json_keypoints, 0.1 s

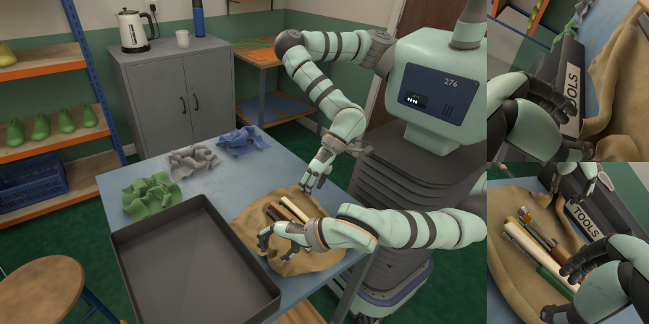R 488 -33 69, 9 0 -100, 99 10 9, 36, tips 12 15 105, 17 64 105, 3 64 105. L 692 61 52, 30 -12 -94, -42 87 -25, 32, tips 13 -17 105, 18 -61 106, 3 -61 105. Base. Camera 935 335 576, -41 -68 -60, -85 52 -1
{"right": {"points": [477.1, -33.3, 188.2, 460.3, -36.2, 66.2, 515.8, -30.8, 71.3], "thumb": [12.4, 15.1, 104.5], "index": [17.5, 63.6, 105.3], "middle": [3.2, 63.6, 104.9]}, "left": {"points": [655.1, 76.0, 165.5, 680.7, 83.9, 45.7, 702.6, 38.3, 58.8], "thumb": [12.6, -16.5, 104.6], "index": [17.6, -61.4, 105.6], "middle": [3.4, -61.4, 105.0]}, "base": [0.0, 0.0, 0.000]}

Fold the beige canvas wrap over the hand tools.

{"right": {"points": [477.0, -47.2, 186.0, 457.2, -51.8, 64.5, 512.1, -41.0, 68.0], "thumb": [12.5, 15.4, 104.5], "index": [17.5, 63.1, 105.3], "middle": [3.5, 63.1, 104.8]}, "left": {"points": [641.4, 78.6, 183.9, 662.3, 87.7, 63.2, 686.8, 42.8, 75.5], "thumb": [12.7, -15.7, 104.3], "index": [17.6, -61.3, 105.6], "middle": [3.3, -61.5, 105.0]}}
